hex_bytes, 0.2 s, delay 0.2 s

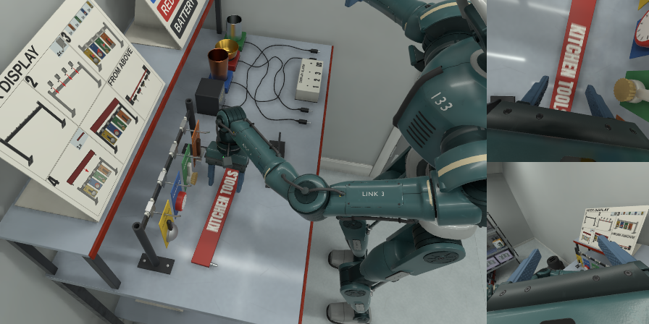R 160 384 687, -75 7 -65, -66 0 76, 110. L -49 903 567, -10 93 -34, -96 -1 27, 71. Base. Camera 954, 0 81 58, 100 0 0

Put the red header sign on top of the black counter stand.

80080080080080080000085C7F28A180080080059E800800800
